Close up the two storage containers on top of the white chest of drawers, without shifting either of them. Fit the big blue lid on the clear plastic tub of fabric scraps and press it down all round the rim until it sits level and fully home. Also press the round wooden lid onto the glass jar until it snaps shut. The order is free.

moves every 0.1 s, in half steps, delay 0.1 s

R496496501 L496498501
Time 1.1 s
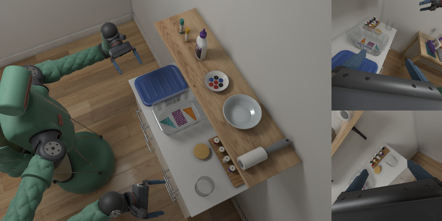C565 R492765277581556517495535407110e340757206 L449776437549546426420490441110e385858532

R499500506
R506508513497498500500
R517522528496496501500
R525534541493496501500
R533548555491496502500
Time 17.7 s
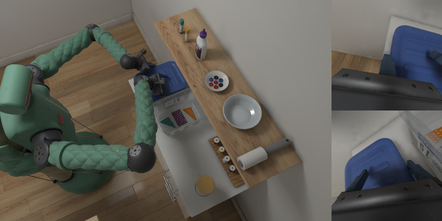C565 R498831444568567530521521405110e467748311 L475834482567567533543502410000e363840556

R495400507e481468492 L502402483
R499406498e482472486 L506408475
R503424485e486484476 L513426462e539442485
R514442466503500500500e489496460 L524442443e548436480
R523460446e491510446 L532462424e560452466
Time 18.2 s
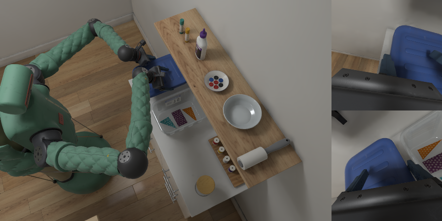C565 R500809439568567530521521405110e460738300 L477811478567567533543501410000e373822553

R531476430503500500500e490522432 L540480405496504498500e567452455
R538488419e491532423 L545492396495504497500e572462446
R537494415504500499500e489538422 L547496392e573458440
R539496413502500499500e488540420 L547500389496504495500e572456436
R537494415502500499500e486540427 L545498393e571470431
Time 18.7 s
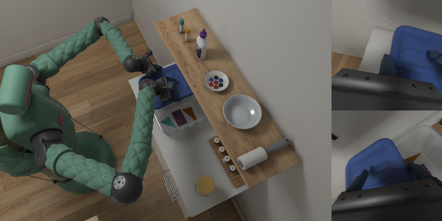C565 R512807416569566530522520405110e455745277 L489810455567566533543500410000e390808540

R538494416e483540430 L545498393e575492423
R535496422e482540435 L542500398495504497500e569502423
R533500428e485540446 L540502405e558478431
R525500442502500499500e488534456 L534504420e542464444
R517502456e494528469 L525502435e534478450
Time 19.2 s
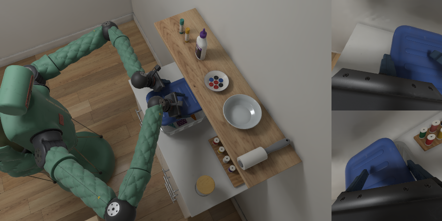C565 R522807396569566530522520405110e449753261 L499811434568566532543499410000e402804526

R507502474 L516502452
R503502490 L510502467
R498500501 L504502476
R495496507
hold
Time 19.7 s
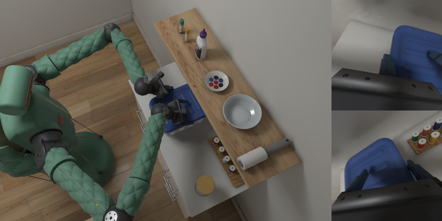C565 R526809389570566529522519404110e446757254 L502813427568566532543499410000e408800519

hold
R490496510
L500496487
R490504510 L499504488
R489516511 L496516488
R489518511506502501500 L496518488
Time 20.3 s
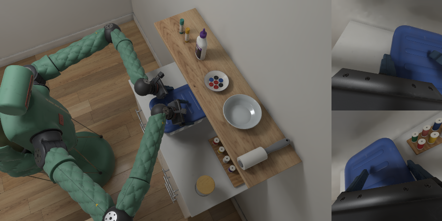C565 R525810388570565529522519404110e446758254 L502814427568566532543499410000e408801519

R490510510 L499510488
R492500509 L502500486
R496496508 L504498486
R499496508 L506496485
R501498507 L509496485
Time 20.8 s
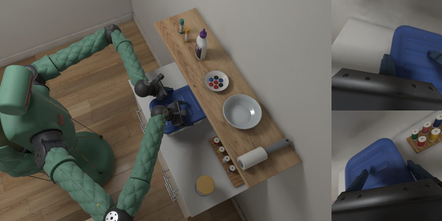C565 R526812388570565529522519404110e447759254 L503816426569565532543499410000e408802519

R499500508504500502500 L506498485
R495500509505500503500 L503496488498502501500
R491500512507500505500 L499496488500502503500
R491500512507500505500 L499496488500504503500
R491504512e513512510 L497502487
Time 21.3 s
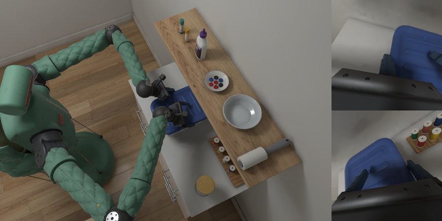C565 R527814388569566530521521405110e447759253 L504817426567566533543501410000e409802518

R491510512 L499508488
R490516513 L499514488
R490518513 L497516490
R490514513 L497516490
R491508512
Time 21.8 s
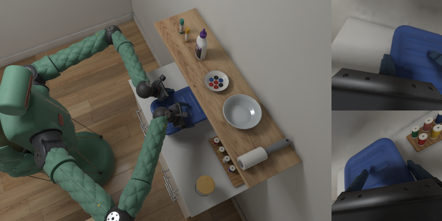C565 R527817388569566530522521405110e448761253 L503819426567567533543501410000e409804518

R491504512505500503500
hold
hold
R495500504 L496500495
R501496494 L494496505
R503486490 L493486508
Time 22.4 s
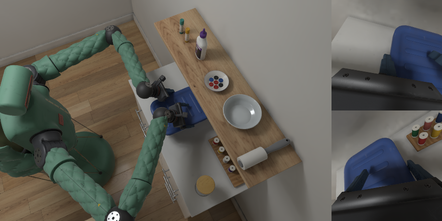C565 R527818388568567531522521405109e447761253 L503820426567567532542501409000e408804519

R499472493503502500475 L495472507
R502458499500500500500e503494508 L488462497500502500500
R508450501499498498460 L479456489500504500500
R522460505495494497471 L465464474500506500500
R536478510489492493463 L451478457500510500500
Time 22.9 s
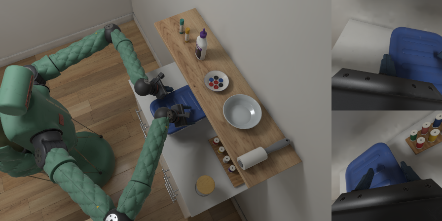C565 R529811386568567531522522405064e446760252 L501813426568567530541500409000e408801519

R548498513487490493500 L443494451498512501500
R554506513485488491465e528496539 L442498449498514501500
R554506513485488491500e529500540 L441498447500514503500
R553506512485490491500e528498542 L439496446500514503500
R544508511488490491500 L446502454498512501500e506486488
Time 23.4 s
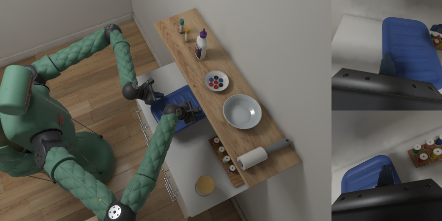C565 R543810389569566530533508406000e451756261 L486811412570568522529501404000e410800516

R535516508489492493500 L457512465498508501500e499466498
R522518505493494495500 L471516480500506500500e497472500
R508518504 L485516491
R501518502 L494516499
R500514503 L498516501
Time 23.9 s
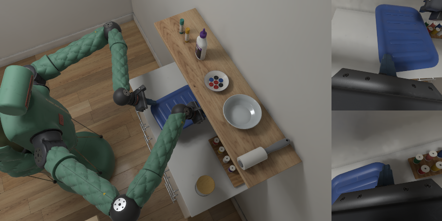C565 R550815391570565529538500408000e453757264 L479815405571568518524500403000e409795516

R497514502 L498514501
R498520501 L498518501
R500514500 L501512502
R502502499 L504500502
R491486495 L516484508
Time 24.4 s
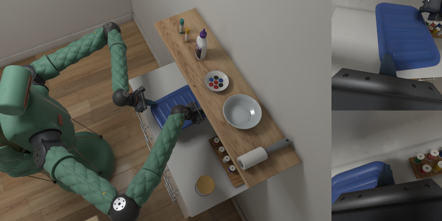C565 R550816391571564530538500408000e453757265 L478816405572567518524500403000e409795516

R469468486 L530466515
R436462474498502501500e478500466 L548462526500498497500
R409472462497502502500e473514450 L568474535501498494500
R398488455 L587490543501498494500
R400496457498500504500 L596498547501498494500
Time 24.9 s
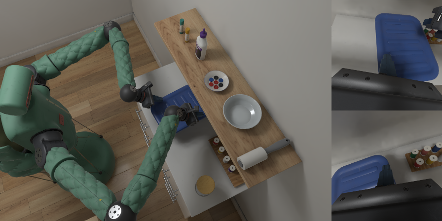C565 R537811384570565528537500407000e446758253 L492811411572567519525500403000e408793517

R397500457499500506500e464526444 L601500550501496494500
R396500455e463534443 L601496550502496493500
R394500453498502504500e463538443 L598496547502498493500
R394498453498502504500e463542447 L597496546502498493500
R408504461e468540456 L585502543501498494500
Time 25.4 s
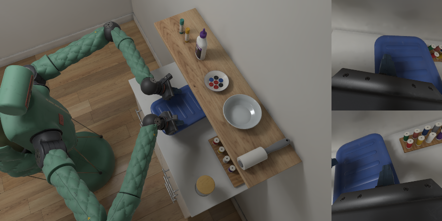C565 R513811374569567527537500407000e436765239 L516811422574564521527501404000e409795517

R427514469498500504500e476534466 L568512535501498494500
R452520482e490528480 L541518523
R478518492 L519520511
R492516499 L504516505
R496516501 L498516501
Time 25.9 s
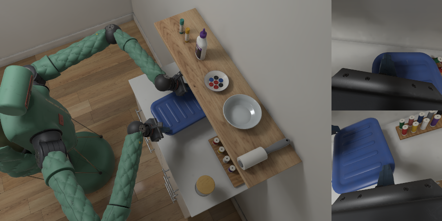C565 R497815366567569526536500407000e430773230 L532815430576561523528500404000e411798515

R498514501 L497512500
R501520502 L498518501
R504522502 L501520502
hold
R504522502
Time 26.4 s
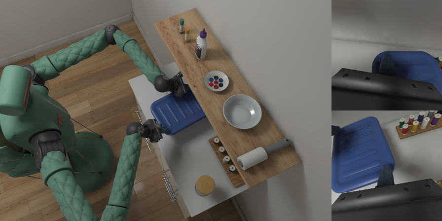C565 R496816366568568527537500407000e430774230 L531816430577560523528500404000e411799515

hold
hold
R504516502 L501514502
R503506500498500504523 L500504500498500504523
R502488499 L493486501
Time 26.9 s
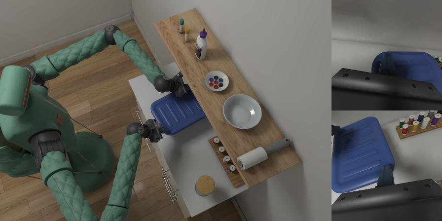C565 R496816366568568527537500407000e430774230 L532816430577560523528500404000e411800514

R498466497498500504540 L480464498500500503540
R491442489498500501535 L458440495501500502540e494466505
R486434483499500498540 L437430491500500500540e489462511
R487440477500502500529 L421438491500500500530
R495452474500500500536 L414454488500500500537
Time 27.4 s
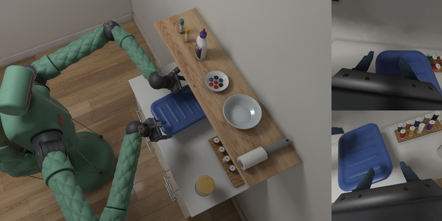C565 R496804363567569526536500407080e426773227 L521803428576561523528500404080e408791518

R501460472500500500500 L410462489
R502462470500500500508e489522486 L407460489498500501509
R497464474e491518489 L414462488
R494466477e493516491 L421466491
R496472482 L438472493
